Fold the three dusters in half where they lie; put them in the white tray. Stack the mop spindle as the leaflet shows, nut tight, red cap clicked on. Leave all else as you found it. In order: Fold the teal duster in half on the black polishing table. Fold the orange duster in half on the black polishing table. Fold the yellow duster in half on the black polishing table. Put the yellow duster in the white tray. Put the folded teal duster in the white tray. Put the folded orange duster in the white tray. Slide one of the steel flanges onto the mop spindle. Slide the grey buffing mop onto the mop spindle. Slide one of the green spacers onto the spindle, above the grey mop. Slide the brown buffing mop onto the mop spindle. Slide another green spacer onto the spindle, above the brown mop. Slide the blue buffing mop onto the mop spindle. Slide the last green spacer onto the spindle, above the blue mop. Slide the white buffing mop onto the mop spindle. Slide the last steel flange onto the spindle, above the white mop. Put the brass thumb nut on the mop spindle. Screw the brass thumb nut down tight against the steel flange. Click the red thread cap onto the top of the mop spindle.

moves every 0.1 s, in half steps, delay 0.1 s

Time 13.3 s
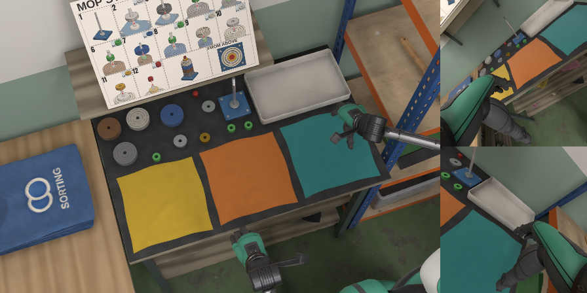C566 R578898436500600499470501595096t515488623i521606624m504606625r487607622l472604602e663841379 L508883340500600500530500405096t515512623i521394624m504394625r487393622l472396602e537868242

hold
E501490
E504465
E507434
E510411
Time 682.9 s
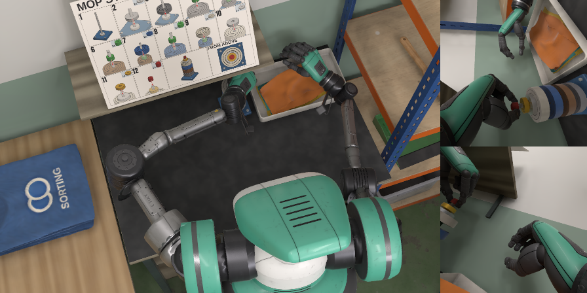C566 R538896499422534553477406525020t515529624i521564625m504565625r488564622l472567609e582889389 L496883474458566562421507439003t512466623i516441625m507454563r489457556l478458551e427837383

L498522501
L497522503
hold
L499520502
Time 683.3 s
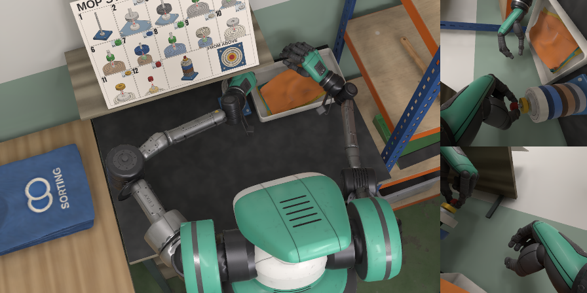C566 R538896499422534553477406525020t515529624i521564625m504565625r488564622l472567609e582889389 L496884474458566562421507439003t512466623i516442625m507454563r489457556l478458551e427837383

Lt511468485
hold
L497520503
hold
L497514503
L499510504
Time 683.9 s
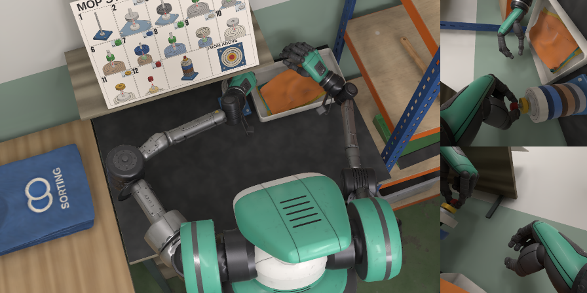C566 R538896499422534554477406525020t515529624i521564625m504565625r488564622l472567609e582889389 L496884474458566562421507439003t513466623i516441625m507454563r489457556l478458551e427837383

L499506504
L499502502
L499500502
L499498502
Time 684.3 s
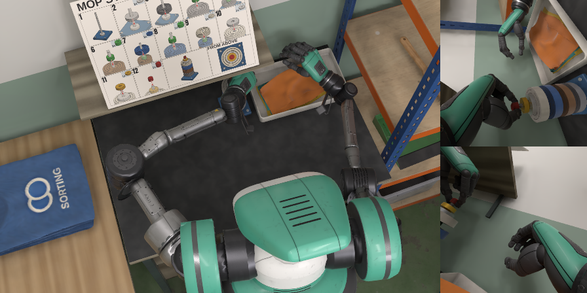C566 R538896499422534553477406525020t515529624i521564625m504565625r488564622l472567609e582889389 L496883474458567561421506439003t515467623i516442625m507454563r489457556l478458551e427837383

hold
hold
L499498502
L499496502
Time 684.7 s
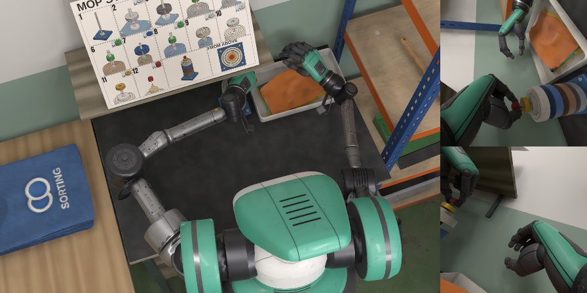C566 R538896499422534553477406525020t515529624i521564625m504565625r488564622l472567609e582889389 L496883474458567561421506439003t516467623i516442625m507454563r489457556l478458551e427836383

L500494500
L500494500
L500494500
hold
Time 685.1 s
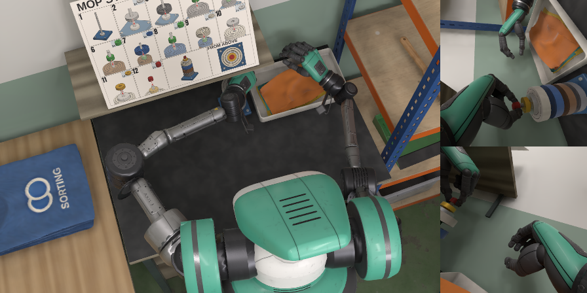C566 R538896499422534553477406525020t515529624i521564625m504565625r488564622l472567609e582889389 L496883474458567561421506439003t517467623i516442625m507454563r489457556l478458551e427836383

hold
hold
hold
L500498500t503483494i503517493
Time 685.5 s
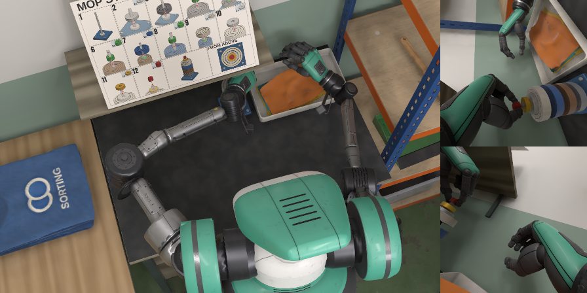C566 R538896499422534553477406525020t515529624i521564625m504565625r488564622l472567609e582889389 L495883474458567561421506439003t518467623i516442625m507454563r489457556l478458551e427836383

L500500500t499500500i500501500
Lt500501500i500499500
Lt500501500i499499500
L500502500t500501499i499498499
Lt500502500
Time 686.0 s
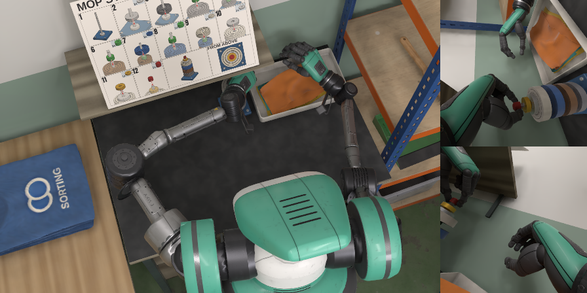C566 R538896499422534553477406525020t515529624i521564625m504565625r488564622l472567609e582889389 L496883474458567561421506439008t518470624i516439626m507454563r489457556l478458551e427836383

Lt499508500i499490499m500502503r500502503l501501503
Lt498513500i499486500m500501504r501503504
Lt498511501i499487501m499501507r500501506l501502506
Lm499500506r500500504l500501503
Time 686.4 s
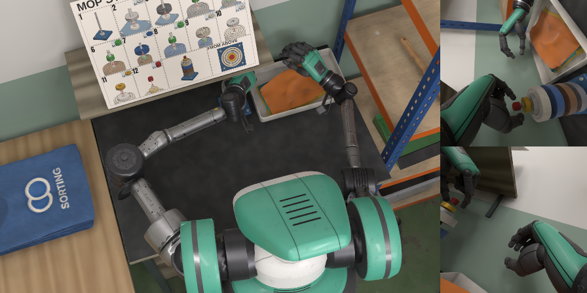C566 R538896499422534553477406525020t515529624i521564625m504565625r488564622l472567609e582889389 L496883474458567561421506439025t516481624i515426625m507456567r490460560l478460554e427836383

Lm500500506r500500502
Lm500500504r500500502l500500502
R501498496t500495500i500505500m500505500r500506500l500505500 L503500495t499502500i500497500m500500502r500500502
R504498486t500489500i500511500m500510500r500511500l500510500 L512498485t499508500i500492500m500500501r500500502
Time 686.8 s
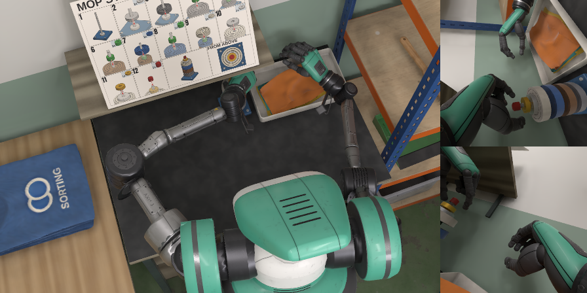C566 R538896499422534553477406525022t515528624i521565625m504566625r488566622l472568609e582889388 L496883474458567561421506439029t515484625i515423626m506456573r490459564l478460557e427836383

R504496478t500485500i500515500m500515500r500514500l501512500 L519496476t500513500i501487500r500500502l501500501
R505496472t500483500i500517500m500517500r500516500l500516500 L520496470t500517500i500484500l501500501
R506494470t500483500i500517500m500517500r500517500l501513499 L516496465t500517500i500484499e497492497
R506494469t500482500i500517500m500517500r500517500l500516496 L510496461t500516498i500485497l500501501
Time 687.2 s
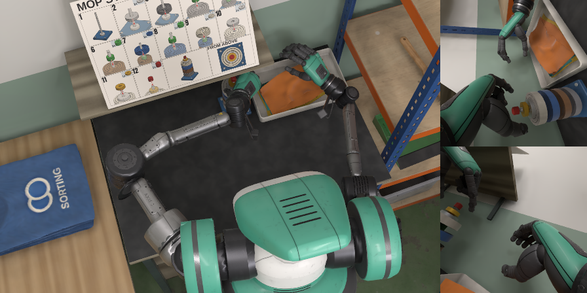C566 R539895494423534554476406525063t515508625i521586626m504586625r488586622l472587609e583895382 L500882468458567561421506439058t515503625i515403626m506456574r490459566l479460559e427836383

R507492467t500483500i500514501m500517500r500514499l500515494e522526464 L505496456
R508492463t500485498i500513499m500515500r500512500l499513494e534524464 L501498451i500495499
R506490462i500508498e539520463 L495496449
R506486462r500506500e534516464 L491494450
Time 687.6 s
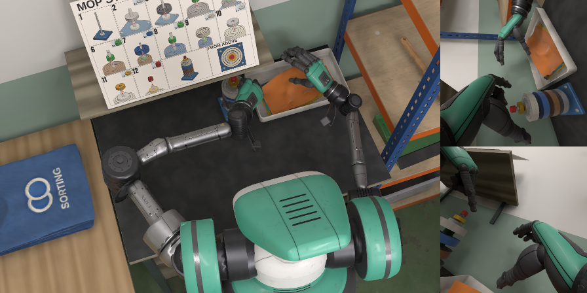C566 R540893486423534554476406525096t515489623i521604625m504606626r488603622l472603603e590900374 L500882458458567561421506439072t515512623i515394623m506456574r490459566l478461559e424835381

R504488460r500504500e526516464 L486496451
R504486462 L483496454
R506486462r500501500 L481496456
R508486463e507516465 L476498456
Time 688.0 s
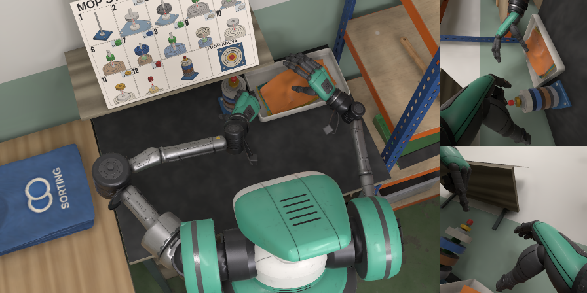C566 R541891478423534554476406525096t515488623i521605624m504607625r488607622l472604602e594903366 L497881448458567561421506439072t515512623i515394623m506456574r490459566l478461559e418835375

R506486462 L474498458
R505486464 L472498457
R507486467 L471496461
R505486466 L468498465
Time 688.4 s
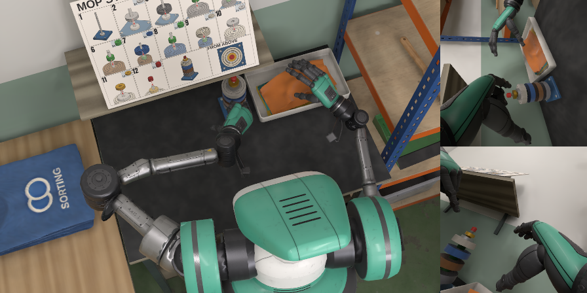C566 R543888470423534554476406525096t515488623i521605624m504607625r488607622l472604602e597906359 L491881439458567561421507439072t515512623i515394623m506456574r490459566l478461559e412836368

R504486468 L468498467e475494460
R504488470 L467500468
R503488474 L470498473
R502490478 L471498478499500502500
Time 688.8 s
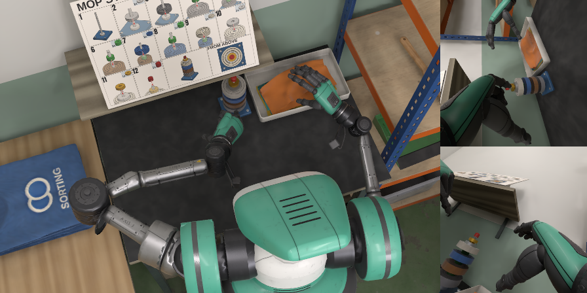C566 R543885464423534553476406525096t515488623i521605624m504607625r488607622l472604602e599907354 L484880432459567561421507439072t515512623i515394623m506456574r490459566l478461559e406836358

R502492484 L477500484
R502496492
L498500499
R500500500
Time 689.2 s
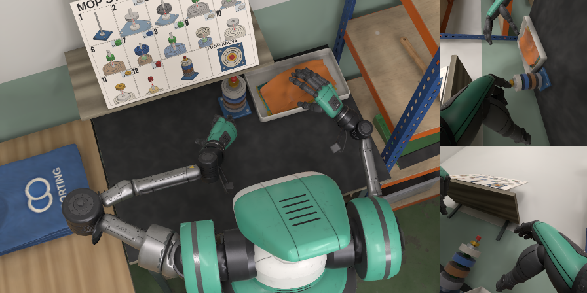C566 R544884462423534553476406525096t515488623i521605624m504607625r488607622l472604602e600907352 L481880430458567561421506439072t515512623i515394623m506456574r490459566l478461559e404836354

hold
hold
hold
hold
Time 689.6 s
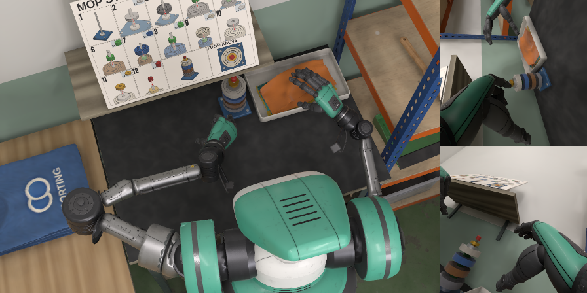C566 R544884462422534553476406525096t515488623i521605624m504607625r488607622l472604602e600907352 L481880430458567561421506439072t515512623i515394623m506456574r490459566l478461559e404836355

hold
hold
hold
hold
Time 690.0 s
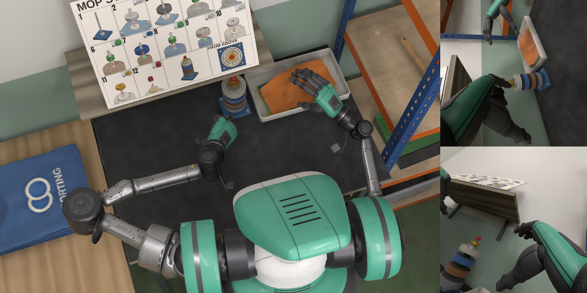C566 R544884462422534553476406525096t515488623i521605624m504607625r488607622l472604602e600907352 L481880430458567561421506439072t515512623i515394623m506456574r490459566l478461559e404836355

hold
hold
hold
hold
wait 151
done
